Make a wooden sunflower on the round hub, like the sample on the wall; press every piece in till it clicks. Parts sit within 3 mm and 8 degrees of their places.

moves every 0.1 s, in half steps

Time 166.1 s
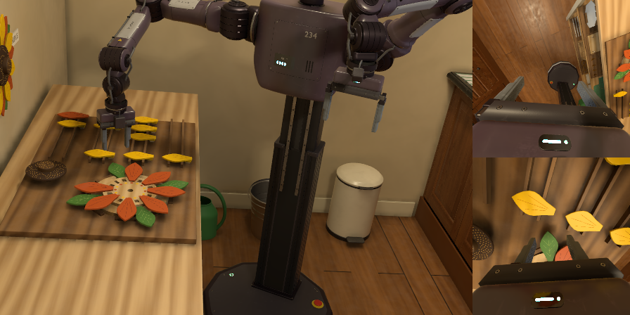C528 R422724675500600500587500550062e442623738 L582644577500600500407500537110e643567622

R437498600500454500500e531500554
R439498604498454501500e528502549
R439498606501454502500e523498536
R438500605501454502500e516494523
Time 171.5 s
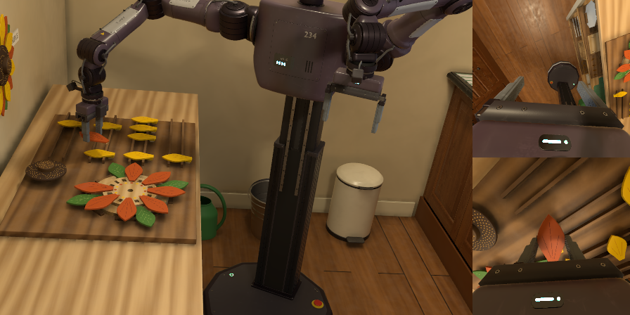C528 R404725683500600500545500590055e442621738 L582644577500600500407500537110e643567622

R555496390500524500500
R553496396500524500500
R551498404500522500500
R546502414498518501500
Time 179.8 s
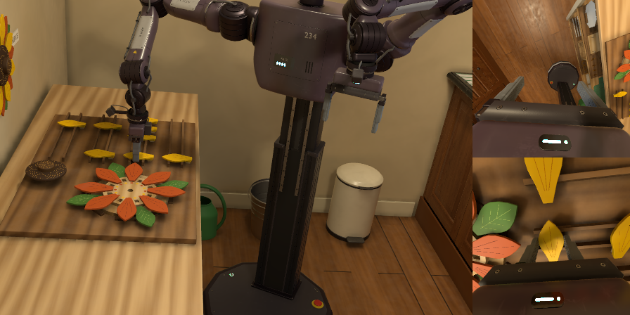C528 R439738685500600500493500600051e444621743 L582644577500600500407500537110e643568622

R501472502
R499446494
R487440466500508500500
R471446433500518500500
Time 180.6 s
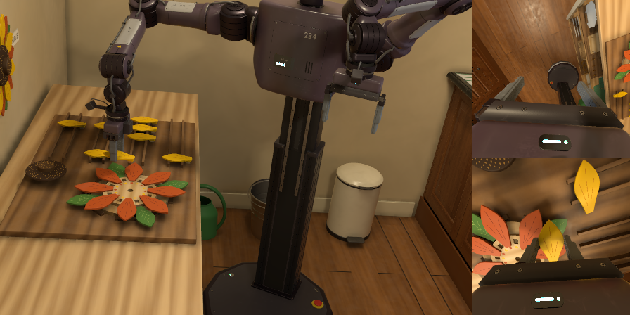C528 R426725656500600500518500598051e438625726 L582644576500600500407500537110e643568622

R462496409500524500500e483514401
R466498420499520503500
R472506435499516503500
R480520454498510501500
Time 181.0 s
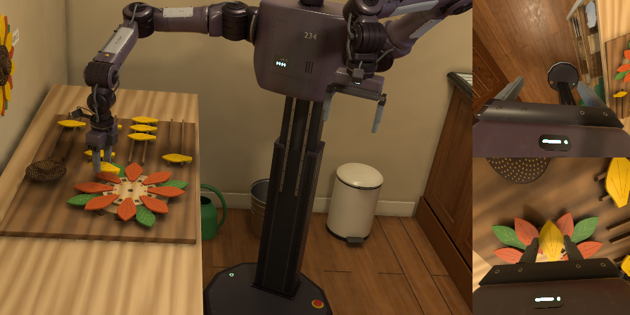C528 R419726640500600500532500595051e436628707 L583644577500600500407500537110e643568623

R488526475498504501500
R496528493
R503516501
hold
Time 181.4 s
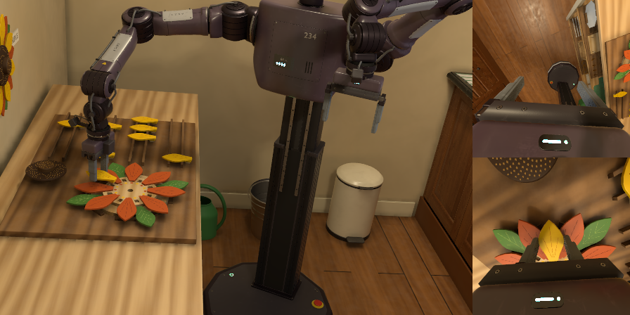C528 R418731637500600500533500594051e437631703 L582644577500600500407500537110e643568623

hold
hold
R503502501
R503508501
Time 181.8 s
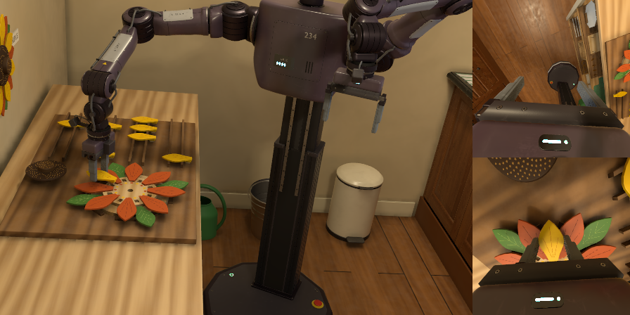C528 R418732637500600500533500594051e437631703 L582644577500600500407500537110e643568623

R501510502
R502510503
R505508501
R504506500
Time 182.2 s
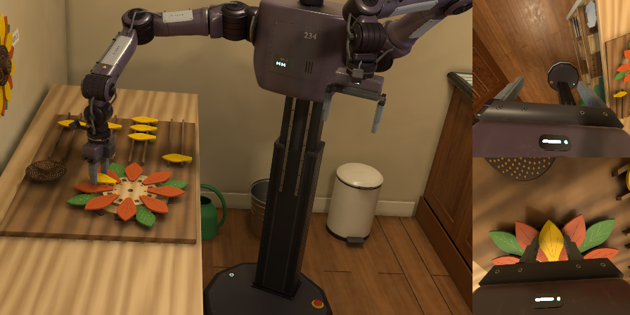C528 R418734637500600500533500594051e437632702 L582644577500600500407500537110e643568623

hold
R503500501
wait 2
R504498502500500500510
R504498502500500500508
hold
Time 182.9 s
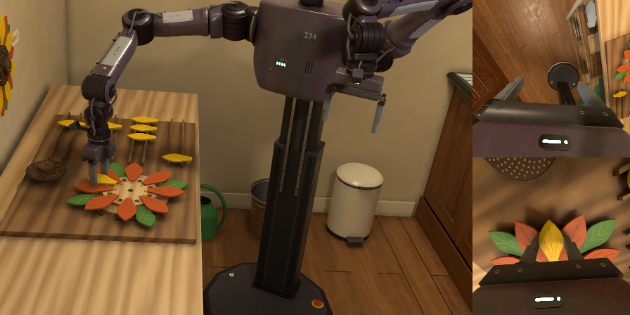C528 R418735637500600500533500594051e437632702 L582644577500600500407500537110e643568623

hold
hold
R503498501
R503488501
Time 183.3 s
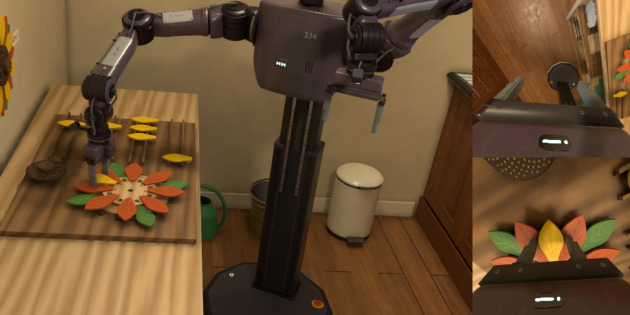C528 R418735638500600500533500594059e437632702 L582644577500600500407500537110e643568623

R504472500
R512466498500500500460
R522474494500500500460
R530486492500500500460
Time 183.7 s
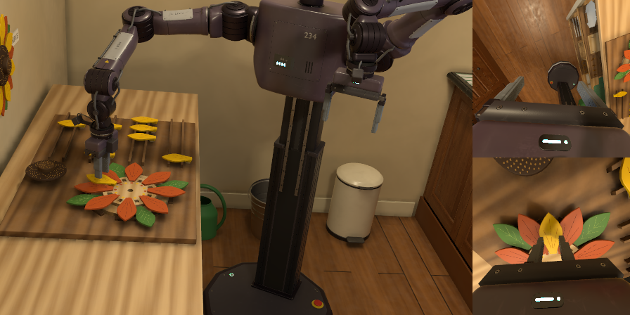C528 R421729636500600500533500594023e436630703 L582644577500600500407500537110e643568623

R534496490500500500470
R532502491
R528504493
R522506494
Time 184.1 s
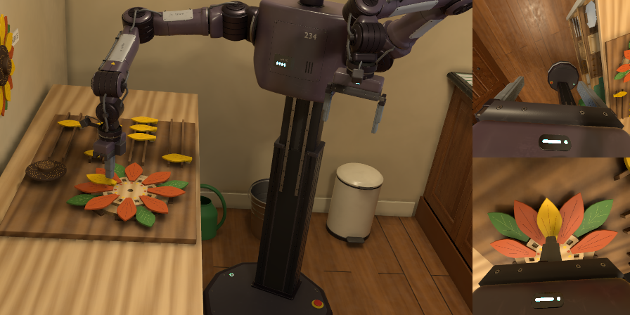C528 R427730634500600500533500594000e437631702 L582644576500600500407500537110e643568623

R514510497
R509514500
R505518501
R503522501
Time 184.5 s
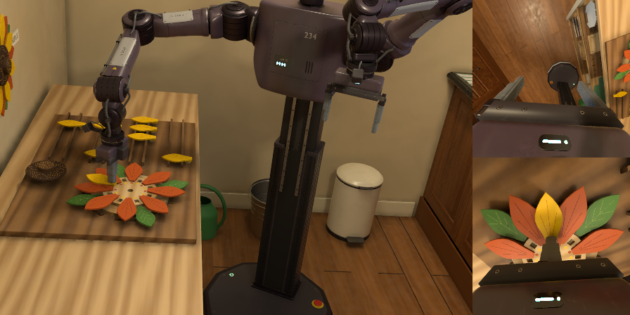C528 R429733634500600500533500594000e437632701 L582644577500600500407500537110e643568623

R501526502
R501532502e503506480
Re502504483
hold
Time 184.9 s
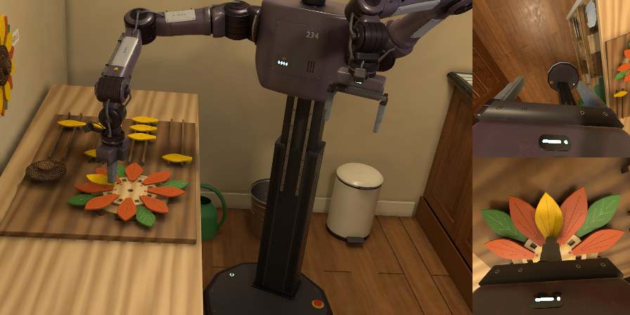C528 R429733634500600500533501594000e437632699 L583644577500600500407500537110e643567622

hold
hold
R499496507500498500540
R496464518500496500540
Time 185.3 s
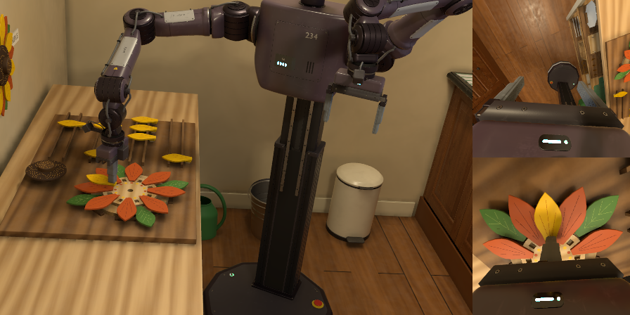C528 R429732634500600500532500595000e437632700 L583645576500600500407500537110e642568622

R479446551500486500540
R466452590498476501540
R461472614498474501540
R459490618500474500532
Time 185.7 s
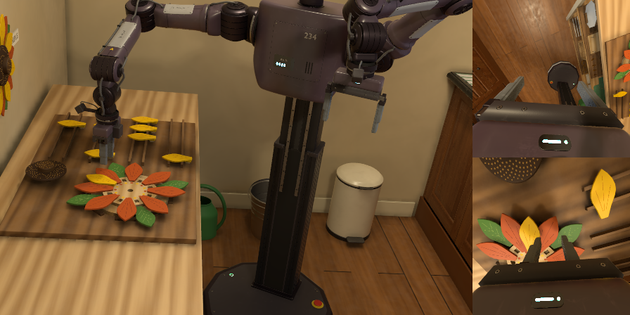C528 R420724654499600500516500599048e437626718 L583644577500600500407500537110e643568623

R458502609500474500500
R460504596500474500500
R466502586502478499500
R472502576502482499500
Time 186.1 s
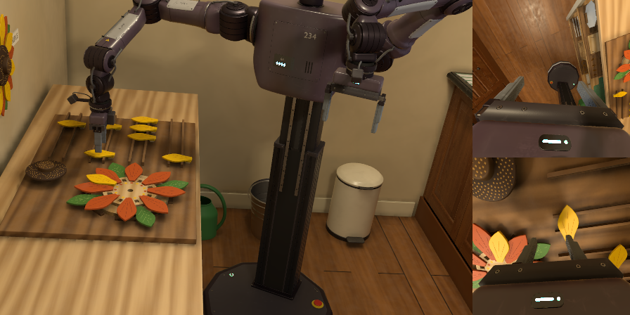C528 R411725675500600500498500600058e440623733 L582644576500600500407500537110e643568622

R477506564500488500500
R485510550
R492514530
R497518511
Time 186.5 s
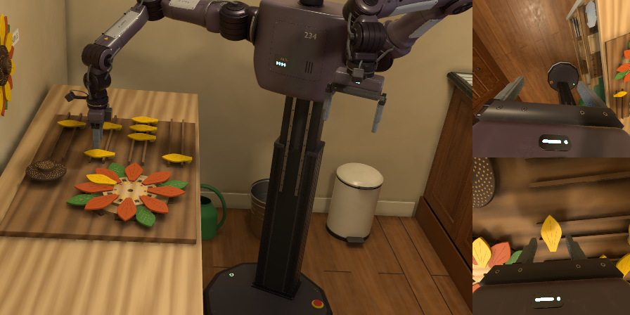C528 R407728684500600500494500600058e442622738 L583644577500600500407500537110e643568623

R501512502
hold
hold
hold
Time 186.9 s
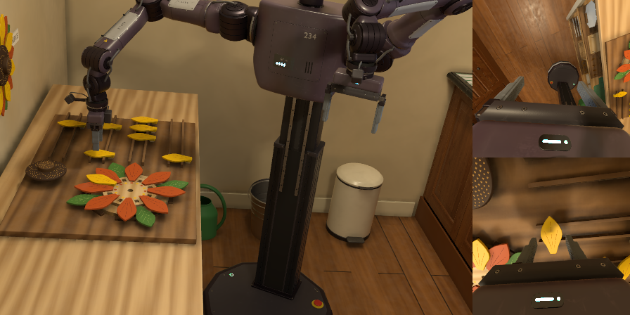C528 R407729683500600500494500600058e442622738 L582644576500600500407500537110e643568622

R503514501
R503532498500498500500
R502536499
R502528499
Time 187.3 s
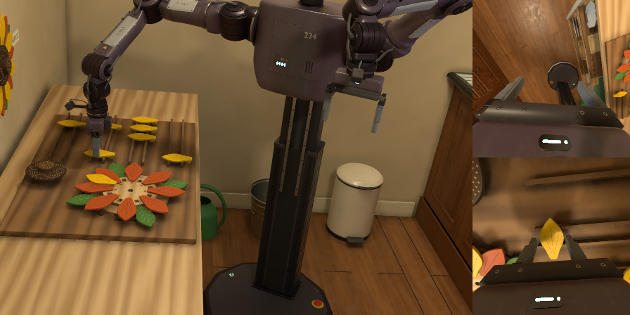C528 R407736683500600500493500600058e441623735 L582644577500600500407500537110e643568622

R503516501
R504508502
hold
hold
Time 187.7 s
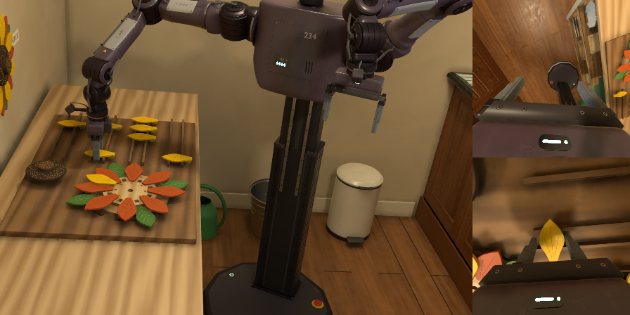C528 R408738683500600500493500600058e440624734 L582644577500600500407500537110e643568623

R502498499498500501481
hold
hold
hold
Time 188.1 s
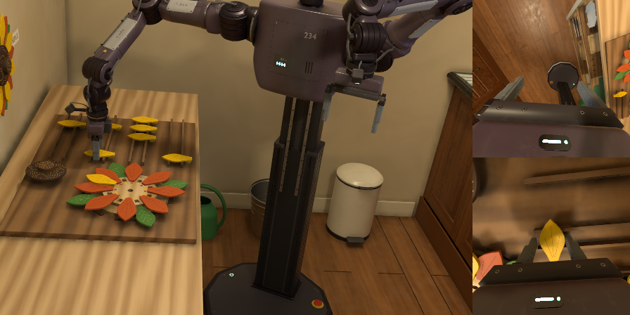C528 R407738683500600500493500600054e440624734 L582644577500600500407500537110e643568622

hold
hold
hold
hold
R503470501
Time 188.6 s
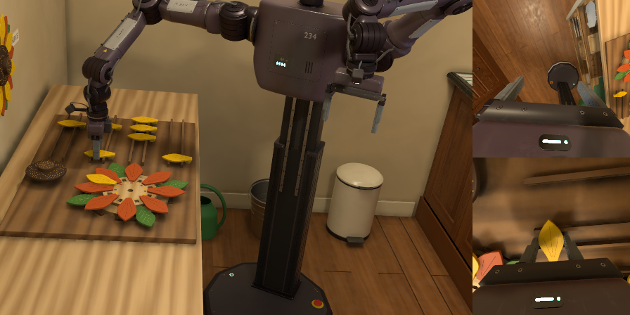C528 R408737683500600500493500600051e440624734 L582644577500600500407500537110e643568622

R503444494
R509438463502494499500
R517448426502488499500
R521468396501482502500
